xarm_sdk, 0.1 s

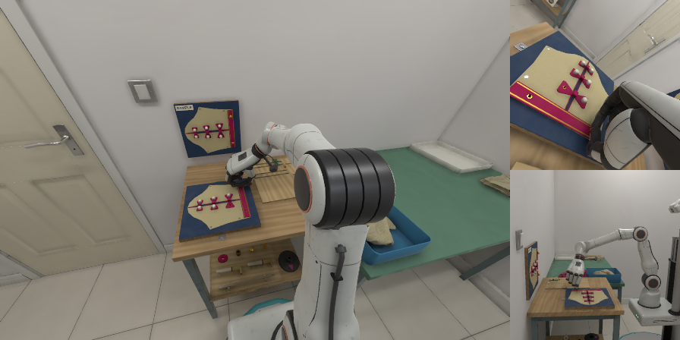R 606 63 30, 18 -2 -98, 16 99 1, 0, tips 24 59 152, 27 74 154, 9 62 97, -14 57 87, -30 56 78. Base. Head -14 37. Camera 25 136 553, 78 -19 -60, -24 -97 0
arm.set_servo_cartesian([606.0, 63.0, 30.4, 179.5, 10.1, 170.8])
arm.set_gripper_position(0)
arm.move_thumb(24.3, 58.5, 152.5)
arm.move_index(27.0, 73.8, 154.1)
arm.move_middle(9.2, 62.0, 97.4)
arm.move_ring(-13.6, 57.1, 86.9)
arm.move_little(-29.6, 56.4, 78.4)
base.move(0.0, 0.0, 0.0)
head.move(-13.6, 36.6)

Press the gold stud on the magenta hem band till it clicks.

arm.set_servo_cartesian([605.6, 62.1, 16.3, 179.8, 10.0, 171.0])
arm.move_thumb(26.7, 75.5, 145.1)
arm.move_index(29.4, 58.2, 146.8)
arm.move_middle(9.2, 62.0, 93.4)
arm.move_ring(-13.6, 58.1, 82.9)
arm.move_little(-29.7, 57.4, 75.5)
base.move(0.0, 0.1, 0.0)
